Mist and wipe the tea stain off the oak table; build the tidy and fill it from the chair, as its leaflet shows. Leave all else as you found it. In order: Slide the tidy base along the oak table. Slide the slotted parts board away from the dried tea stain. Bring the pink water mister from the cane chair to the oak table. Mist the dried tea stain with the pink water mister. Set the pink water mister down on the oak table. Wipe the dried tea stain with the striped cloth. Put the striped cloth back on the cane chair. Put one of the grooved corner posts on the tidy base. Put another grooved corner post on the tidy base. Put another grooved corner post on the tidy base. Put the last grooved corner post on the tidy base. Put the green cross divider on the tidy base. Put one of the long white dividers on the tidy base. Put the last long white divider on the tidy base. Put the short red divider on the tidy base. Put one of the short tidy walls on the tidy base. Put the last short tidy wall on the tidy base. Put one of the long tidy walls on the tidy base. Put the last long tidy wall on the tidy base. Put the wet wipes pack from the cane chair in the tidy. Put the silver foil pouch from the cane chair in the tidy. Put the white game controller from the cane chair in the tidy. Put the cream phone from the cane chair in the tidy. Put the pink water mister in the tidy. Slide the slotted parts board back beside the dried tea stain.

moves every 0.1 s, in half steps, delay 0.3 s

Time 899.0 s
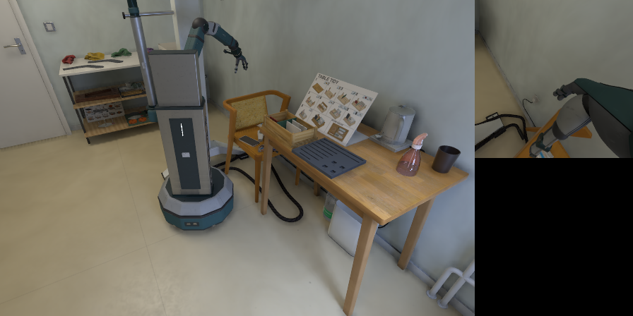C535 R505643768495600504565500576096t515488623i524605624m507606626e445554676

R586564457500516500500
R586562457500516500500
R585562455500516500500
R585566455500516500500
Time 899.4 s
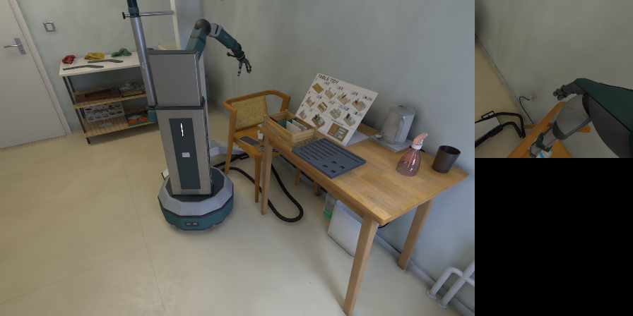C535 R516652763495600505570500571096t515488623i524605624m507606626e451558678

R584568457500514498500
R578574457500514498500
R572582461500512498500
R562590463500512498500
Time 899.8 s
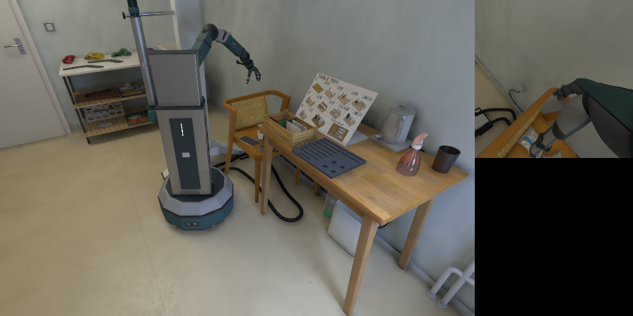C535 R531663756495600505577501564096t515488623i524605624m507606626e459563679

R552596467500510500500
R542600472500508500500
R534606476500506498500
R528608480502506498500
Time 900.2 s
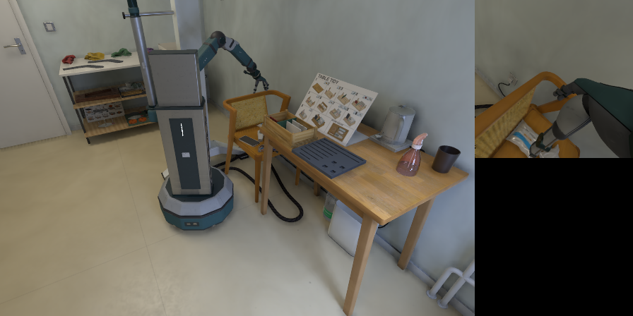C535 R546683748496600505583501556096t515488623i524605624m507606626e473576682

R526608480
R524608480500504498500
R524608480500504498500
R524610480500506500500
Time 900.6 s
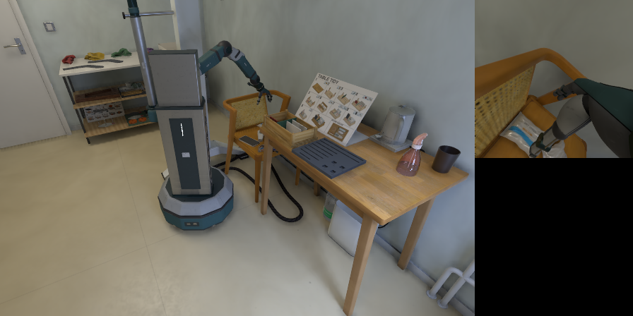C535 R551703744496600506585500553096t515488623i524605624m507606626e479587684

R524610480500506500500
R524602482
R516564488500502498500
R506522494
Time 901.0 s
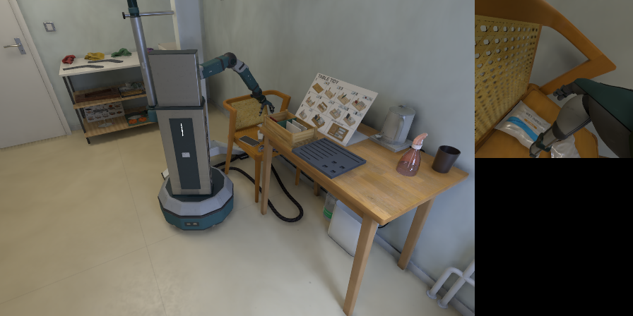C535 R557729739496600505587501549096t515488623i524605624m507606626e488611686

hold
hold
hold
hold
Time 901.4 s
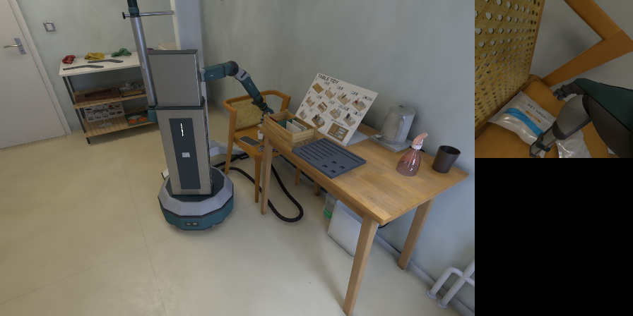C535 R559737738497600505587500549096t515488623i524605624m507606626e489618685

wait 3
R492528514500498500500
R486558526500496500500
R488572520
R496564508
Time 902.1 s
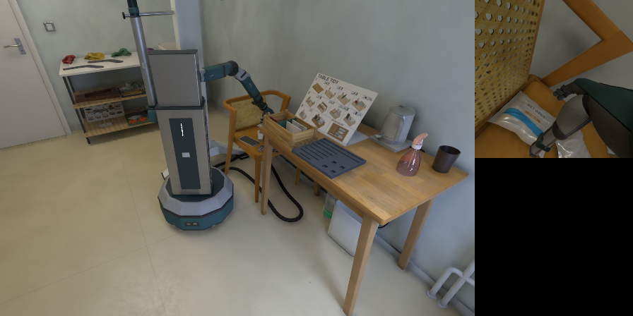C535 R559737738497600505587500549096t515488623i524605624m507606626e489618685

R498550502
R498536500
R500518500
hold
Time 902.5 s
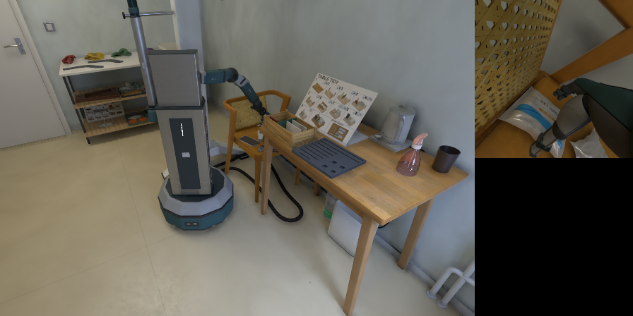C535 R557750741496600505586501550096t515488623i524605624m507606626e488631687

hold
hold
Rt500505501i500493501m500494500
Rt500511501i500486501m500488500
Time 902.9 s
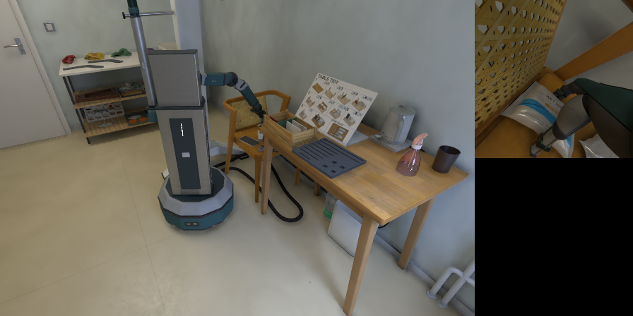C535 R557754741496600505586500550096t515488623i524605624m507606626e488636687

Rt500515501i500486501m500489500
Rt500513500i500489500m500489500
Rt500512500i500489500m500488500
Rt500512500i500489500m500488500
Rt500507500i500491500m500490500
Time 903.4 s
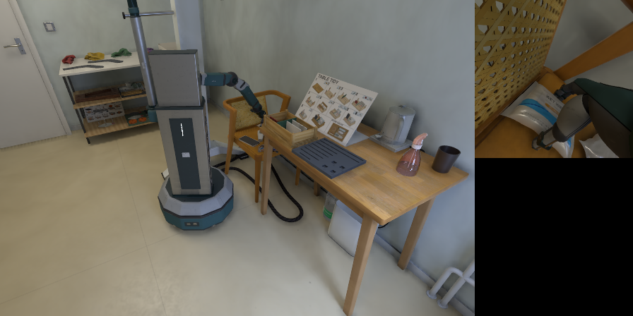C535 R557754741497600505586500550078t515500624i524592626m506595626e488636687

Rt500505500i500496500m500495500
Rt500499500i500496500m500496500
Rt500504500i500499500m500498499
Rt501508500i500497500m500497499
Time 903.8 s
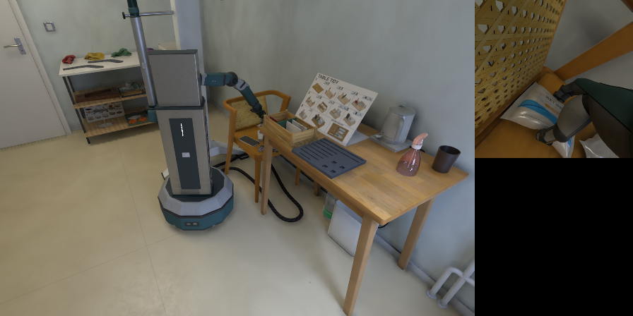C535 R557754741497600505586500550061t515508624i524583626m507584626e488636687

hold
hold
Rt500507500i500496500m500496500
Rt500507500
hold
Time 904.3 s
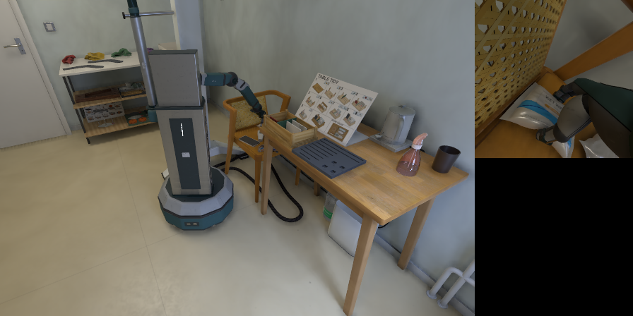C535 R557754741497600505586500550057t515510624i524582626m507581625e488636687

Rt500507499i499496499m500496499
hold
Rt500507499m500496499
Ri500496500m499496500
R500494500t501507500
R500482500m500496500
R500466500i500496500m500496499
R500452500t500507500m500496499
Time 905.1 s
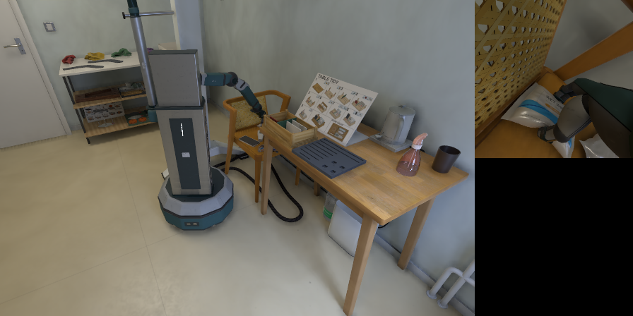C535 R557754741497600505586500550053t515512624i523580625m506579625e488636687

R500446500500500500500t500506500
R500442500t500505500i500497500
R500452500t500504500i500498500m500498500
R500474500t500503500
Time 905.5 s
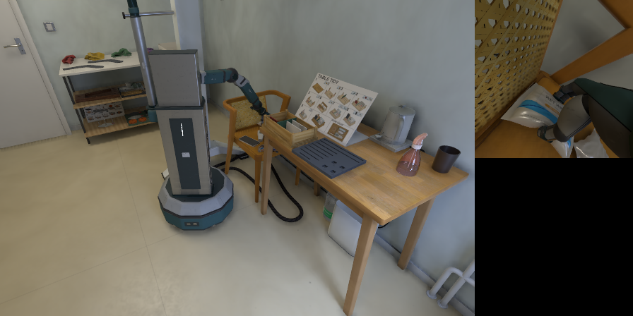C535 R557747741497600506586500550051t515513624i524579625m506578625e488630687

hold
Rt500505500
Rt500508499i500497499m500496499
Rt500509499i500496499
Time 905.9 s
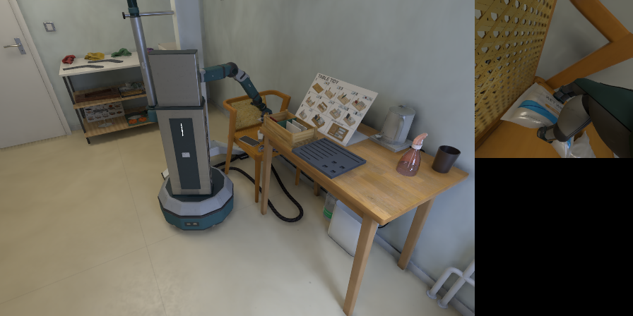C535 R557739741497600506586500550053t515511624i524579626m507579625e488621687

hold
Rt501506500i500497500
Rt501504500i500498500
Rt501503500m500498500
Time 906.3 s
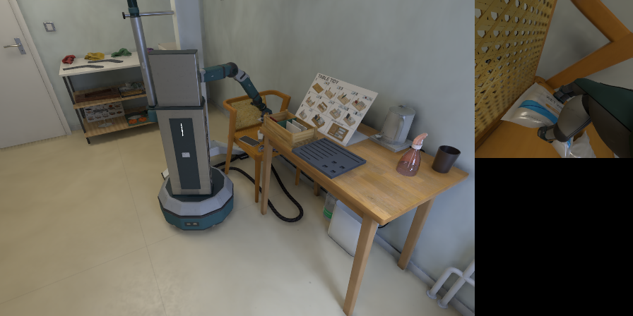C535 R557739741497600506586500550050t515513624i524578625m507578625e488621687

Rt500503500i500499500
hold
Ri500498500
Rt500507500i500497500m499496499
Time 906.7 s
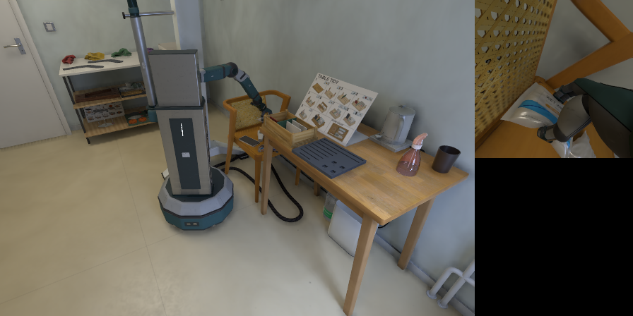C535 R557739741497600506586500550052t515512624i524578625m507578625e488621687

R500488500t500509500i500496500
R500450500
R500412500
R500392500t501506500
R500392500t500504500i500498500m500497500
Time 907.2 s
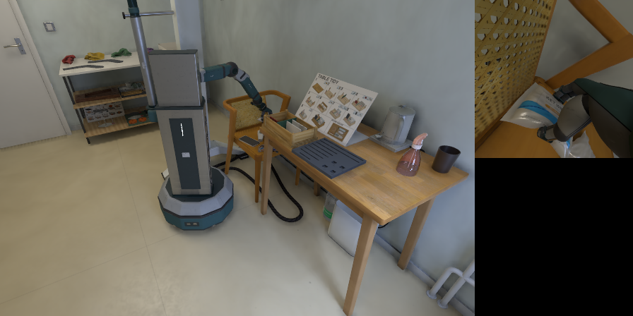C535 R557736741497600506586500550050t515513625i524578625m506578625e488617687

R500394502t500503500
R500394500m500498500
R500392500t500503500i500498500
R500392500t501504500
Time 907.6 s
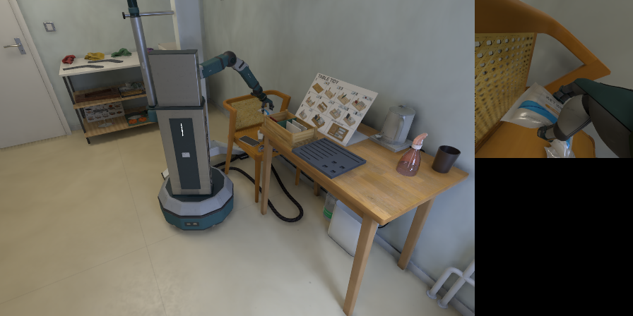C535 R557714741497600506586500550051t515512625i524579625m506578626e485599685

R500392502t501506499m500497499
R500394500t501509499i500496499m500496499
R500394500
R500394500
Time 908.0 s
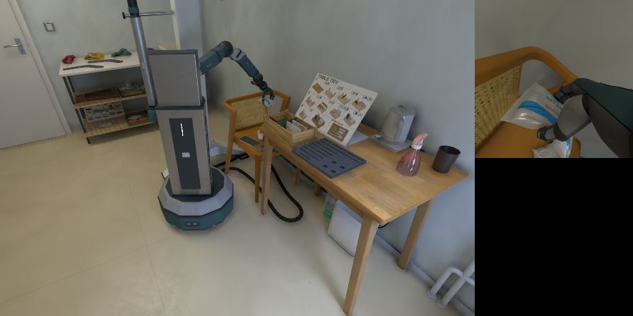C535 R557694741497600506586500550053t515511625i524579626m506578626e481587682

R500392502t500506500
R500392500t500504500i500498501m500498500
R500394500
R500394500t500503500i500499500
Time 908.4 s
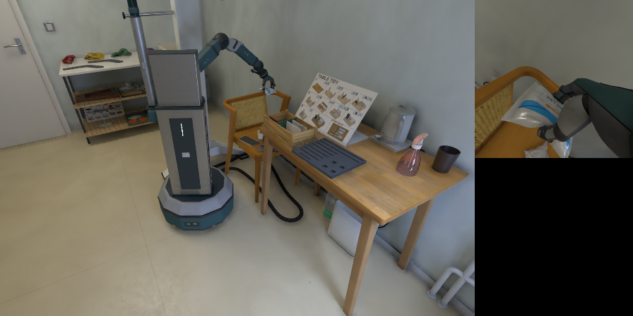C535 R557672741497600506586500550050t515513624i524578625m507577625e475575678

R500394502
R500402500t500503500m500498500
R500440500t500504500
R500478500t500507500i499497500m500497499
